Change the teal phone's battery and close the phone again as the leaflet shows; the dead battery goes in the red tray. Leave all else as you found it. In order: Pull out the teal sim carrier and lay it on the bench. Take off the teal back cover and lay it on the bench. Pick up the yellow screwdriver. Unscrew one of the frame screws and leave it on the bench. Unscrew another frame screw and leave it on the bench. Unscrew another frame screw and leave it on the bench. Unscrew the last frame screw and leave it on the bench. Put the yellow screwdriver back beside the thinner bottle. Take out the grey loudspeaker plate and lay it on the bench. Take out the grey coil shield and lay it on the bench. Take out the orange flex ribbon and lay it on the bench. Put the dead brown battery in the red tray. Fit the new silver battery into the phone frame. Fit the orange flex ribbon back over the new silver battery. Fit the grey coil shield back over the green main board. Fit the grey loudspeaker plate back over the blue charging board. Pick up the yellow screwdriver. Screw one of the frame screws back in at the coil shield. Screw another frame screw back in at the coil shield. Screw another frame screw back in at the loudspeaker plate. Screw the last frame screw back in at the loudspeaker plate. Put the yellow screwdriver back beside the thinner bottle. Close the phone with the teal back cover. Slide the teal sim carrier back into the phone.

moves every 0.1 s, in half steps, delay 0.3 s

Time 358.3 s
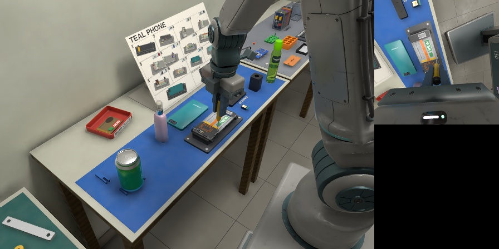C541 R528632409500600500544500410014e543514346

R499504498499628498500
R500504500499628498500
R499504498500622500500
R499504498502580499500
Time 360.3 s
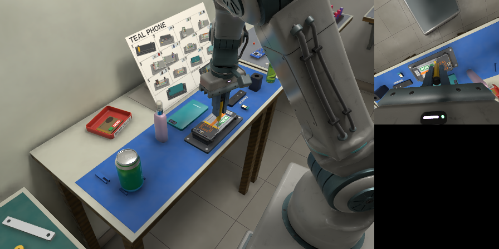C541 R528631409500600501415500447014e526522337

R501498502501378502500
R500498500501374502500
R500500500501374502500
R500502500500382500500
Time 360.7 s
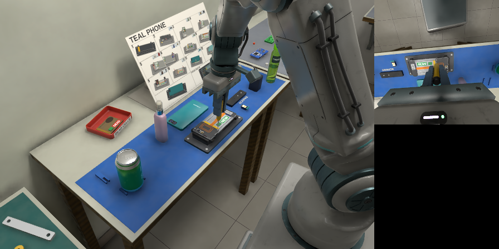C541 R528631409500600500456500410014e534517340

R500504500500424500500
R500508500500476500500
R500508500500534500500
R500504500500574500500
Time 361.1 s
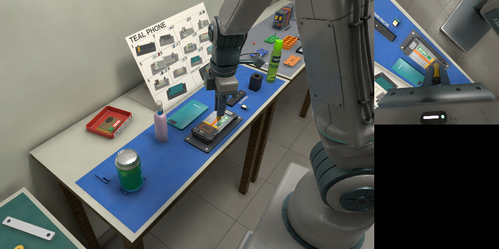C541 R528631409500600500530500405014e543514345

R500504500499594498500e459516483
R500504500499600498500
R500504500499600498500
R499504498500600500500
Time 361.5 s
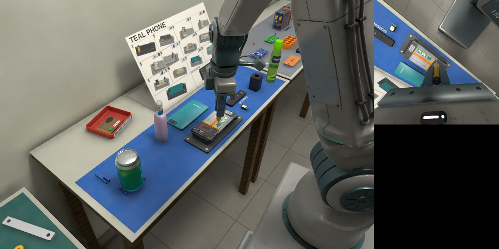C541 R528632409500600500491500400014e538515343

R499504498502600499500
R499504498500594497500
R500504500499562498500
hold
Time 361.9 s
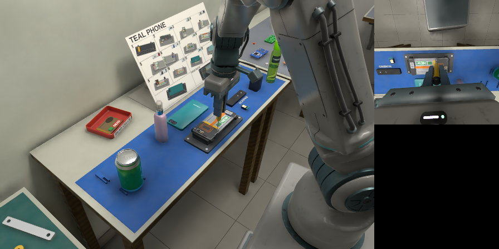C541 R528631409500600500424500435014e530519339

R500504500
R500504500500502500500
hold
hold
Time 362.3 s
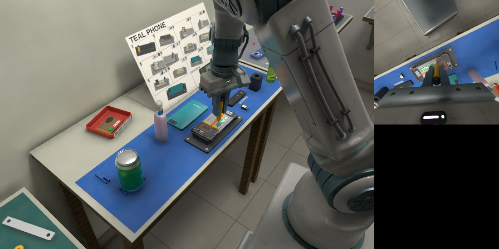C541 R528631409500600500414500450014e525522337

hold
hold
hold
R500504500500544500500
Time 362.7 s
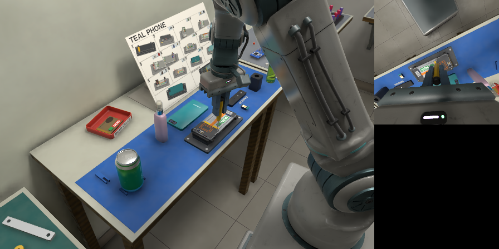C541 R528631409500600500413500450014e525522337

R500506500500580500500
R500506500499566498500
R500506500500530497500
R500506500500508500500
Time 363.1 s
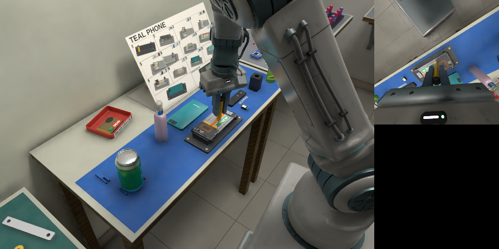C541 R528631409499600500403499474014e522524336

hold
hold
hold
R500496503500498500500
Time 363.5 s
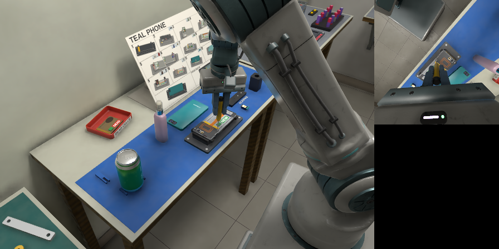C541 R528631409500600500401499486014e519526335

R502490506500490500500
R508484519500472500500
R513484531500454500500
R519486544501436502500
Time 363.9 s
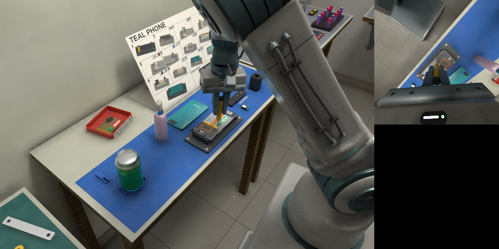C541 R528631410500600500401500483014e520525335

R522486550501422502500
R523486554501416502500
R524488556501416502500
R524490556501416502500
